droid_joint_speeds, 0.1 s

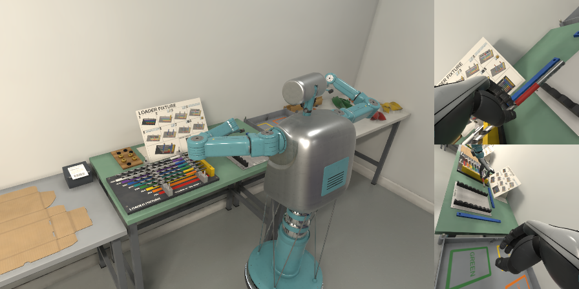R joints 108 95 -77 109 115 -78 -29, 400 -419 227, 1 0 -100, 71 71 1, 19, tips 15 30 125, 24 63 125, 7 64 126. L joints 88 61 -86 136 37 -78 79, 479 216 99, 15 0 -99, -99 0 -15, 6, tips 15 -36 124, 23 -56 126, 6 -57 125. Torso joints 272. Base. Camera -728 1110 970, 69 -52 -50, -57 -82 5

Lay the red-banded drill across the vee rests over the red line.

[0.01, 0.00, 0.01, -0.01, 0.01, -0.02, 0.00, 0.81, 0.000, 0.000, 0.000, 0.000, 0.000, 0.000, 0.000, 0.000, 0.000, -0.01, 0.94, -0.03, 0.14, 0.11, 0.65, -0.43, 1.00, 0.000, 0.000, 0.000, 0.000, 0.000, 0.000, 0.000, 0.000, 0.000, -0.007, 0.000, 0.000, 0.00]
